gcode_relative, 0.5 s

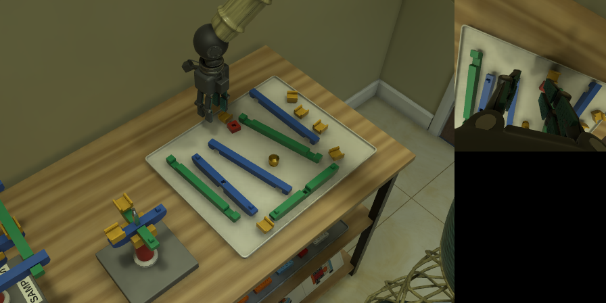R 799 -269 118, 1 0 -100, -40 -91 -1, 46. Base. Camera 420 650 1147, 22 -59 -78, -94 -34 0

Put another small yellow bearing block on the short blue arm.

G91 G1 X-7.0 Y-58.0 Z-26.8 A0.3 B0.1 C1.1 S46.4
